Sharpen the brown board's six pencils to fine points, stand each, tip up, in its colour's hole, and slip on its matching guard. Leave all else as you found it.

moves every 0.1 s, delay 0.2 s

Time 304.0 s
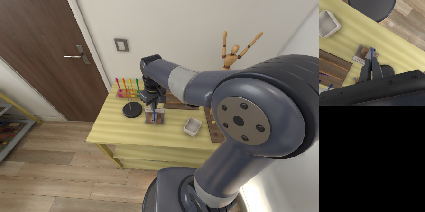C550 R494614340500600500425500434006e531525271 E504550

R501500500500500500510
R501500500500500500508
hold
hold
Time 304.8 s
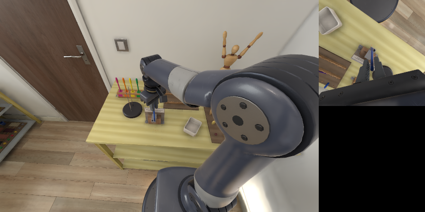C550 R494614340500600500442500418014e531525271 E504550

R501500499500440500500
R501499500500440501500
R501499500500441501500
R501500500501440500500
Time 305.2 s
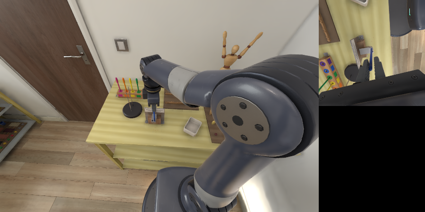C550 R494614340500600499527499404014e531525271 E504550

R500500499501441500500
R500499499500440500500
R501499500500439500500
R501500500500441500500
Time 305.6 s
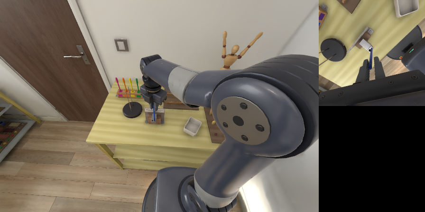C550 R494614340500600499592500462014e531525271 E504550

R501500500500440500500
R501499499500440500500
R501499499500440500500
R501499500500441501500
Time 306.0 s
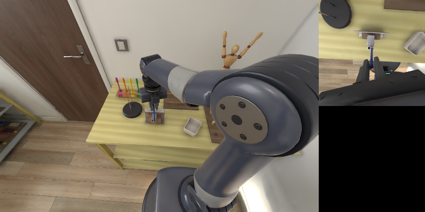C550 R494613340501600499581500558014e531525271 E504550

R501500500500441501500
R501500500501440500500
R501499499501440500500
R501499499500440500500
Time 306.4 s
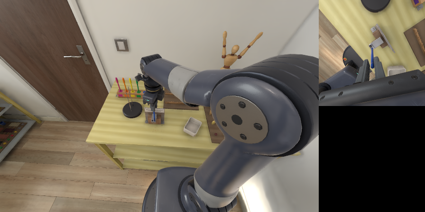C550 R494614340500600499517501599014e531525271 E504550

R501499500500440500500
R500500500500441500500
R501500500500439500500
R501499500501441501500
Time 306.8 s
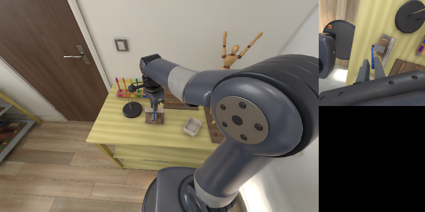C550 R494613340501600499433501574014e531525271 E504550

R501499500501441501500
R501499499500440500500
R501500499500452500486
R500500500500475500500
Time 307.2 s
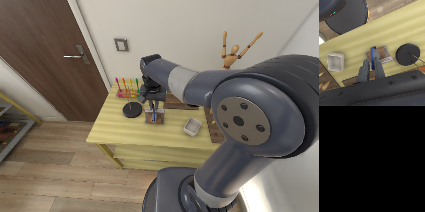C550 R494613340501600500400501494014e531525271 E504550

hold
hold
hold
hold
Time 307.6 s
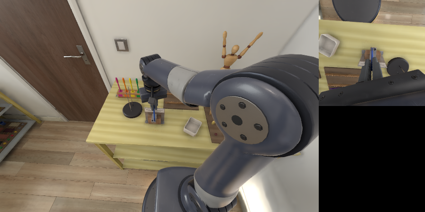C550 R494613340501600499404501472006e531525271 E504550

R501500499500511501500
R501501499500535500500
R501501500500553500500
R501501500500558500500
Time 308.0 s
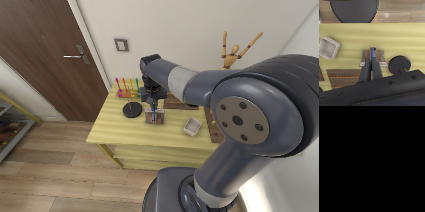C550 R494613340501600500400501496006e531525271 E504550

R501501500500559500500
R501501499500560500500
R501501499500560500500
R501501499499559500500
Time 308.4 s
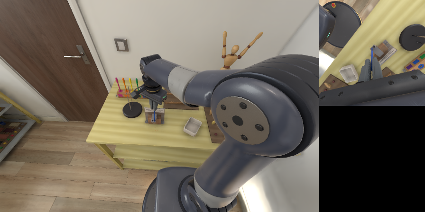C550 R494614340500600500434500575006e531525271 E504550

R501501500499560500500
R501501500499559500500
R501501499499560500500
R501501499499559500500
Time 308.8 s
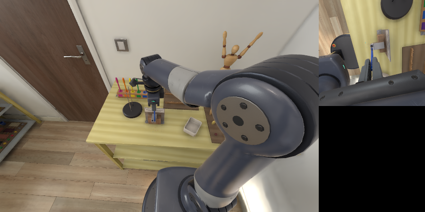C550 R494614340500600500518500598006e531525271 E504550

R501501499499560500500
R501501499499561500500
R501501499499560500500
R501501499499560500500
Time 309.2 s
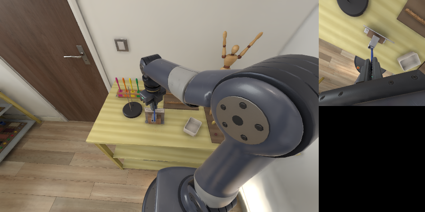C550 R494614340500600500588500548006e531525271 E504550

R501501499499559500500
R501501499499560500500
R501501499500560500500
R501501499500559500500
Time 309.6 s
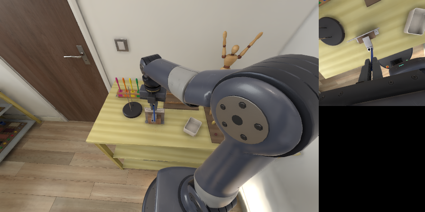C550 R494614340500600499592499460006e531525271 E504550

R501501499500560500500
R501501499499559500500
R501501499499560500500
R501501499500559500500
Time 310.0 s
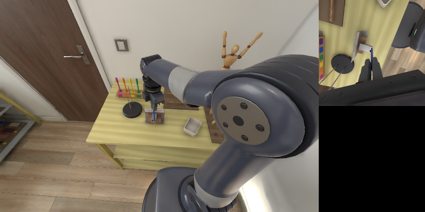C550 R494614340500600500526500404006e531525271 E504550

R501501499500560500500
R501501500499560500500
R501501500499549500500
R501501499500525500500
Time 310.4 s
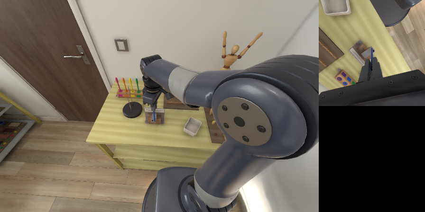C550 R494614340500600500441500419006e531525271 E504550

hold
hold
hold
R501501500499499500510
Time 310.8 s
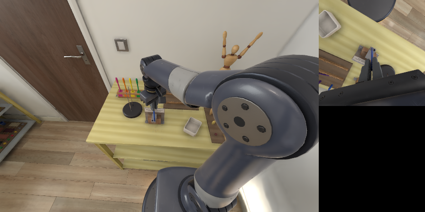C550 R494614340500600500424500435006e531525271 E504550

R501501499499499500508
hold
R500500499500500500500
R500499500500493500500
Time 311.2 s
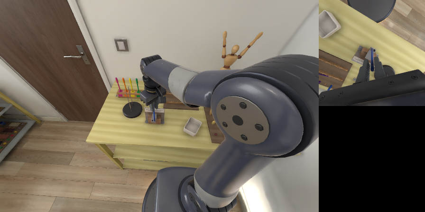C550 R494614340500600500425500434014e531525271 E504550

R501498500500470500500
R501498500501449500500
R501499500501442500500
R501499499500440500500
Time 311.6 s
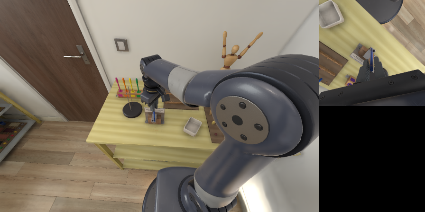C550 R494614340500600500468500405014e531525271 E504550

R501499499500441500500
R501500500500441501500
R501500500500439501500
R501499500500441500500
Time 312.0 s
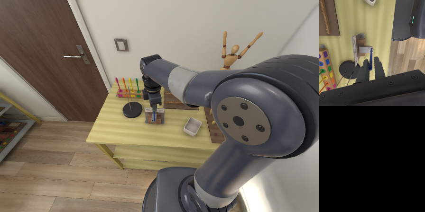C550 R494614340500600499554500416014e531525271 E504550

R501499500500440500500
R500500500500441500500
R501500499501441500500
R501499499501441500500
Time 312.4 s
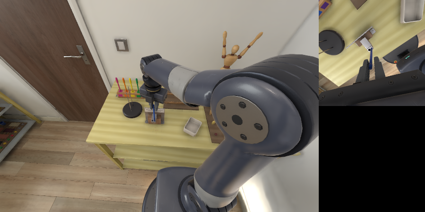C550 R494614340500600499598500479014e531525271 E504550

R501499499500440500500
R501499500500440500500
R501499500500441501500
R501499500500439500500
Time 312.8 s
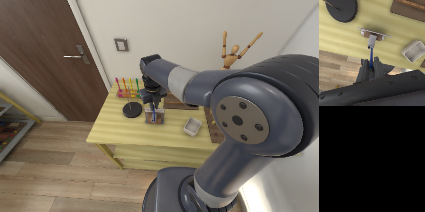C550 R494614340501600499578500563014e531525271 E504550

R501500500500441500500
R500500499500441500500
R501499499501441500500
R501499500501440500500
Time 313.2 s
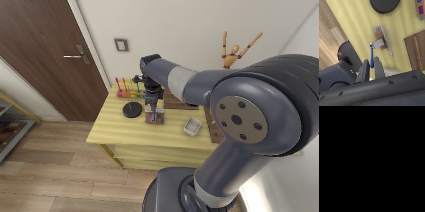C550 R494614340501600499499501600014e531525271 E504550

R501500500500440500500
R500500500500440500500
R501499500500441501500
R501499500500440501500
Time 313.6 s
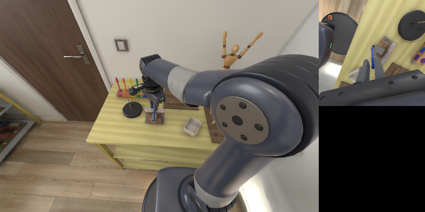C550 R494613340501600500415501552014e531525271 E504550

R501499499500440500500
R500500499501448500486
R501500500501470500500
R501499500500491500500
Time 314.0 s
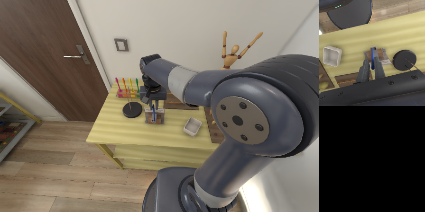C550 R494613340501600500402501480012e531525271 E504550

hold
R501500499500508500500
R501501499500530500500
R501501500500550500500
